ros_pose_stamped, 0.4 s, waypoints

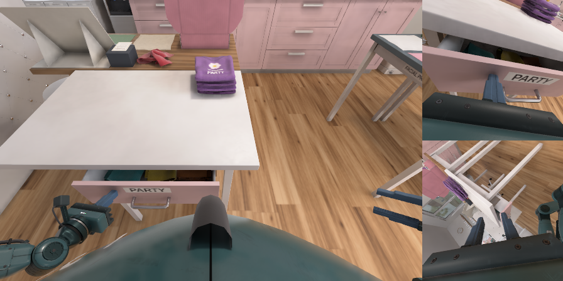R 284 -405 865, 57 70 -43, -61 1 -79, 37. L 364 312 734, 88 -19 -44, -17 -98 9, 0. Base. Head 0 49. Camera 107 0 1290, 66 0 -75, 0 -100 0
right_pose: {position: {x: 0.2844, y: -0.4047, z: 0.8648}, orientation: {x: -0.702, y: 0.470, z: -0.047, w: 0.533}}
right_gripper: {position: 0.0374}
left_pose: {position: {x: 0.3641, y: 0.3125, z: 0.7344}, orientation: {x: 0.848, y: -0.051, z: 0.522, w: 0.083}}
left_gripper: {position: 0.0000}
base: {forward: 0.0000, left: 0.0000, turn_left: 0.000}
head: {pan: -0.002, tilt: 0.852}

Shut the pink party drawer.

right_pose: {position: {x: 0.2844, y: -0.4048, z: 0.8647}, orientation: {x: -0.702, y: 0.470, z: -0.047, w: 0.533}}
left_pose: {position: {x: 0.4069, y: 0.3119, z: 0.7360}, orientation: {x: 0.836, y: -0.045, z: 0.542, w: 0.067}}
